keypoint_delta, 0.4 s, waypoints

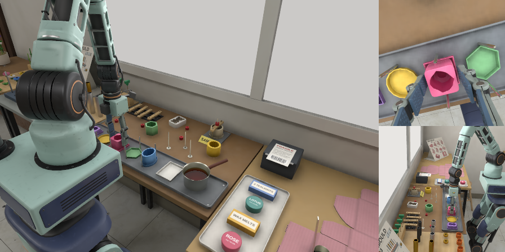R -270 584 864, 1 100 0, 83 -1 -56, 59. Base. Camera 634, 1 52 86, 100 -3 0

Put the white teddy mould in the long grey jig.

R508462507499501500499501499 B500500500
